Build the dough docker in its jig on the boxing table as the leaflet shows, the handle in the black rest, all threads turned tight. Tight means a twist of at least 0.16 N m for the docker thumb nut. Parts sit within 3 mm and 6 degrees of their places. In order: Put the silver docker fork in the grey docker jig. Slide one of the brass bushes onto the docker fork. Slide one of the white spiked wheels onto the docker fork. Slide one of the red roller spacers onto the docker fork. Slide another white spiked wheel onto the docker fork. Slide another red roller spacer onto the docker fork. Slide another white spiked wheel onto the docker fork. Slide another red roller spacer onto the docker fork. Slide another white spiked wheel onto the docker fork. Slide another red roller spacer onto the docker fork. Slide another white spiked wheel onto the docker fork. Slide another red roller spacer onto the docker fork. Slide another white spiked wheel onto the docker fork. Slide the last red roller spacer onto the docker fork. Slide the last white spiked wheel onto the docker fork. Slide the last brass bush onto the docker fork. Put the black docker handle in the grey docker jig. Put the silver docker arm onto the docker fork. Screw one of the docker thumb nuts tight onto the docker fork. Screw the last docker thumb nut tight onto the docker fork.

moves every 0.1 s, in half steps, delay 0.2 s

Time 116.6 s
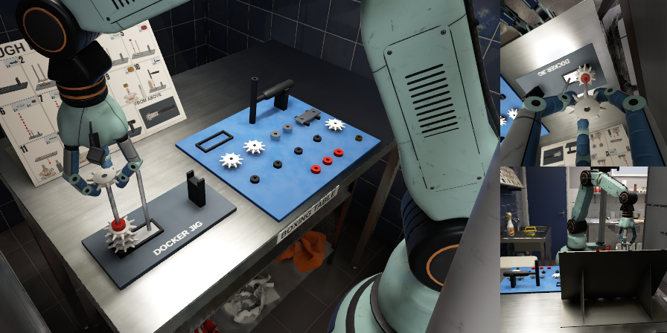C541 R446603359500600500401500514031t500481646i523512647m477512647e526509344

R500514504
R499520502
R500532500
R500558500
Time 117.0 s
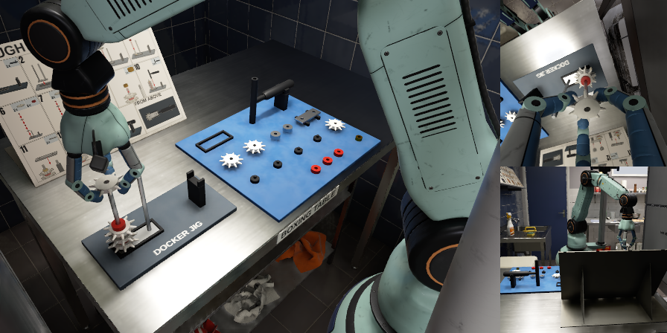C541 R447606360500600500401500514031t500481646i523512647m477512647e526510344

R498580499
R500578500
R500558500
R500530500
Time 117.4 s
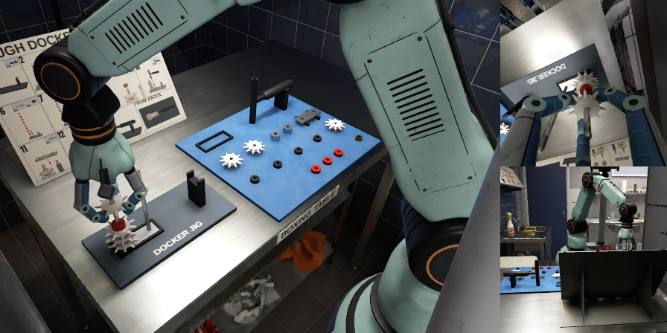C541 R447620359501600500401501514031t500481646i523512647m477512647e521512345

R500508500
hold
hold
Rt500502500i494498498m506498499
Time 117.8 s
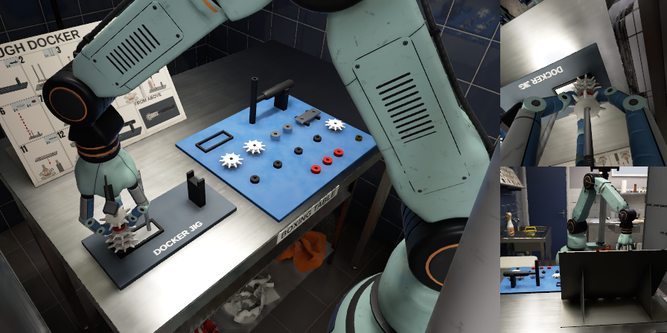C541 R447626360500600500401500514031t500481646i523512647m477512647e518515346

Rt500501500i498499500m502499500
Rt500499500i501501500m499501500
Rt500497500i503502500m497502500
Rt500495500i504503500m496503500
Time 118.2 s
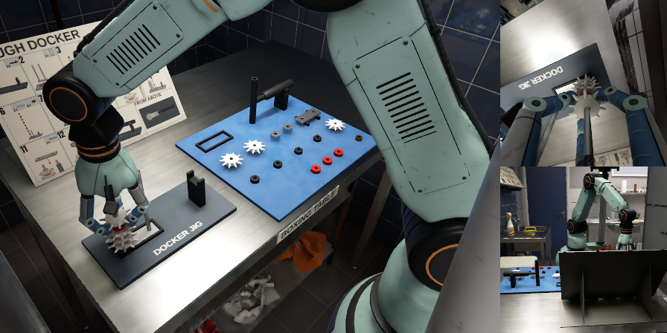C541 R447626360500600500401500514032t500480646i524512647m477512647e518514346

Rt500483500i511508499m488507499
Rt500486500m492505499
Ri506504500m496503500
Rt500497500i500501500m500501500
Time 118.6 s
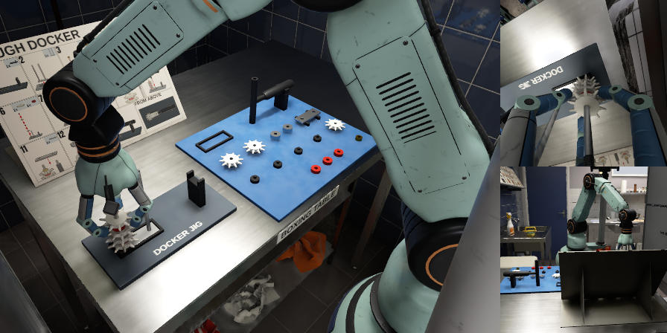C541 R447626360500600500401500514052t500469646i531517647m469517647e518514346

Ri498499500
R500498500
R500480500
R500456500
R500420500
